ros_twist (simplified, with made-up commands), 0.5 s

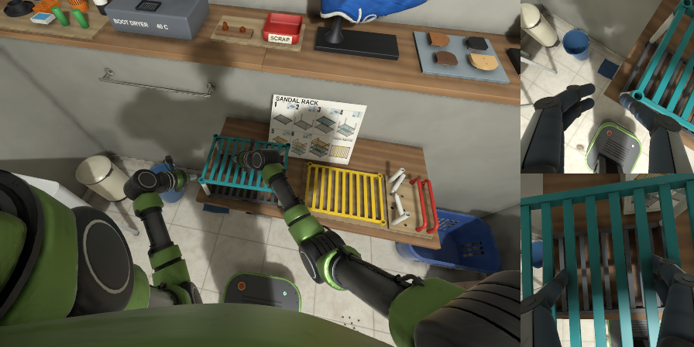R 603 130 160, 45 3 -89, -1 -100 -4, 104, tips 0 -61 145, 12 62 146, -12 59 146. L 454 366 214, 43 19 -88, 41 -91 0, 35, tips 0 27 145, 12 -25 147, -12 -25 146. Base. Camera 99 11 984, 48 7 -87, 15 -99 0

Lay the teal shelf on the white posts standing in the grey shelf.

right_twist: {linear: {x: 0.001, y: 0.000, z: -0.008}, angular: {x: 0.00, y: 0.00, z: 0.00}}
right_gripper: {position: 0.105}
right_thumb: {thumb_x: 0.000, thumb_y: -0.045, thumb_z: -0.004}
right_index: {index_x: 0.000, index_y: 0.042, index_z: -0.004}
right_middle: {middle_x: 0.000, middle_y: 0.032, middle_z: -0.004}
left_twist: {linear: {x: 0.000, y: 0.000, z: 0.000}, angular: {x: 0.00, y: 0.00, z: 0.00}}
left_gripper: {position: 0.035}
left_thumb: {thumb_x: 0.000, thumb_y: 0.000, thumb_z: 0.000}
left_index: {index_x: 0.000, index_y: 0.000, index_z: 0.000}
left_middle: {middle_x: 0.000, middle_y: 0.000, middle_z: 0.000}
cmd_vel: {linear: {x: 0.000, y: 0.000}, angular: {z: 0.000}}
